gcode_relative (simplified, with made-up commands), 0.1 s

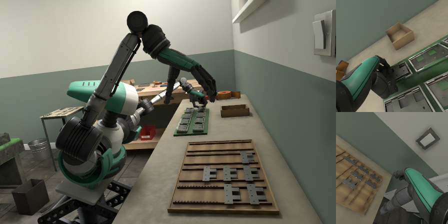R 554 -350 1174, -1 0 -100, 100 0 -1, 96, tips 15 -12 123, 21 106 124, 4 106 125, -13 107 122, -28 104 102. L 515 669 884, 3 -14 -99, -100 0 -3, 9, tips 18 -30 107, 18 -62 108, 6 -45 65, -10 -43 57, -21 -42 52. Base. Camera 622 -974 1304, -20 95 -25, 98 17 -13

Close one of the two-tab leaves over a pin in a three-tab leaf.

T2 G91 G1 X-0.6 Y-0.5 Z-2.8 A0.0 B0.0 C0.0 S0.0
